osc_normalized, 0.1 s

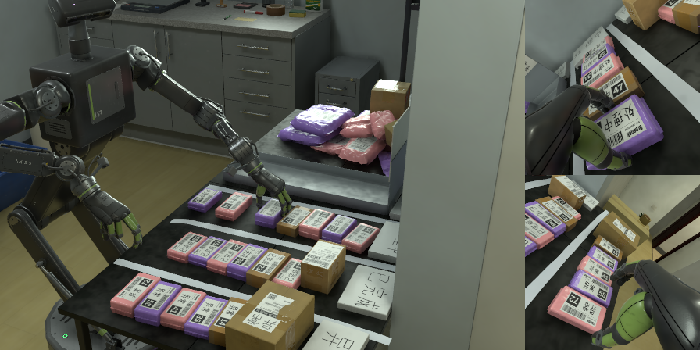R 440 -396 186, 8 1 -100, 100 2 8, 84, tips 15 -3 124, 24 96 125, 7 96 125, -10 40 66, -21 39 59. L 608 142 33, 8 1 -100, -100 -2 -8, 68, tips 14 -2 125, 24 -84 126, 7 -84 126, -10 -42 56, -22 -41 51. Base. Camera 1420 -1477 1073, -41 79 -45, 89 46 -2

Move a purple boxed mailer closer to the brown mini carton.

[0.000, 0.000, 0.000, 0.000, 0.000, 0.000, -0.74, 0.000, 0.000, 0.000, 0.000, 0.000, 0.000, 0.000, 0.000, 0.000, 0.000, 0.000, 0.000, 0.000, 0.000, 0.000, -0.007, 0.000, 0.070, 0.000, 0.000, 0.000, -0.61, 0.000, 0.022, 0.000, 0.000, -0.036, 0.000, 0.000, -0.036, 0.000, 0.001, 0.007, 0.012, -0.001, 0.000, 0.010, 0.000, 0.000, 0.000]
